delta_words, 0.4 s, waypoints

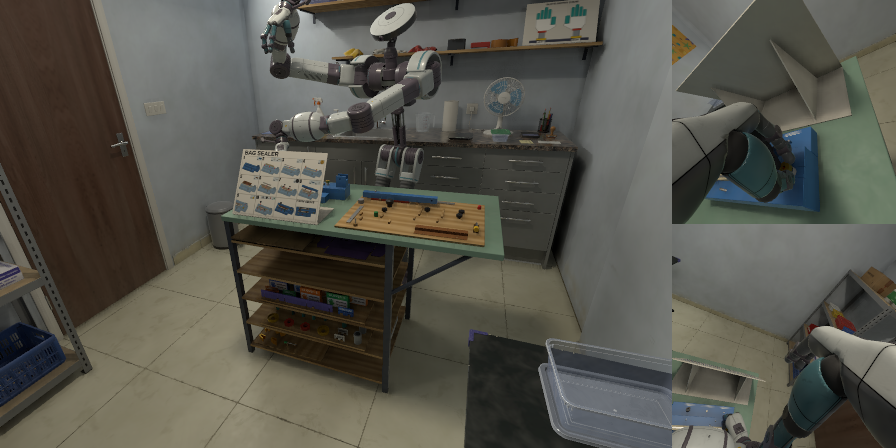R -244 -100 1716, 0 100 0, -63 0 -78, 119, tips 21 -14 152, 30 130 154, 6 130 155. L -285 484 1694, 11 99 -4, -14 6 99, 8, tips 22 -44 152, 34 -72 154, 9 -72 154. Base. Camera 1395, -2 41 91, 100 4 0

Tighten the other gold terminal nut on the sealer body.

R right 1 near 1t500500500 L right 1 down 1 cw 28 close 8t501473489i497515494m499513495 B500500500
